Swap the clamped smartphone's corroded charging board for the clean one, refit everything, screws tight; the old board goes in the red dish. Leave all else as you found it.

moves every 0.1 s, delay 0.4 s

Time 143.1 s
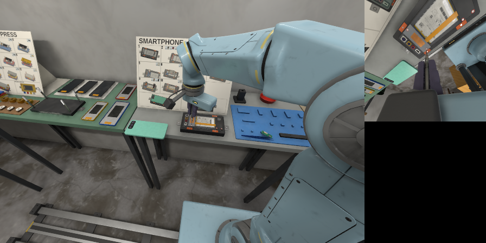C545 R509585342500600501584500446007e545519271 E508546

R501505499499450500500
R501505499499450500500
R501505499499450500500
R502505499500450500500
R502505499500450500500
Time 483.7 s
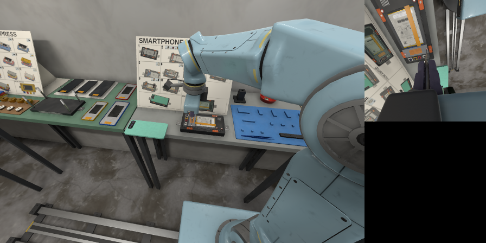C545 R510584343501600500503500400007e544519270 E508546

R498500499500450500500
R498500498500450499500
R499500499500451499500
R500500498500452500500
R500500499499453500500
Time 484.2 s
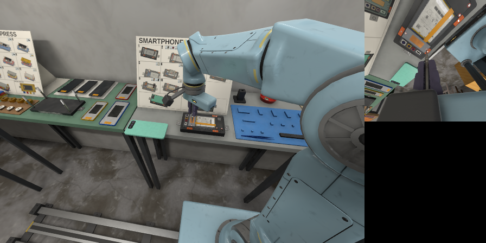C545 R510584343500600500577500436007e544519270 E508546

R501500499499452500500
R501500499500452500500
R500500498500452500500
R500500499500452500500
R502500499500452500500
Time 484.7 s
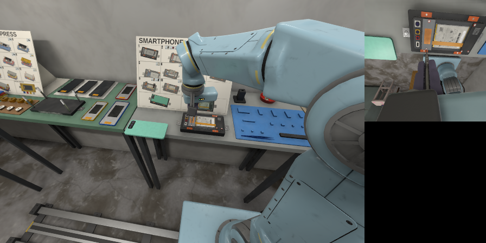C545 R509584342500600501597500523007e545519270 E508546

R502500499500453500500
R501500499500453500500
R501499500499452500500
R501500501499466500500
R501503501500490501500
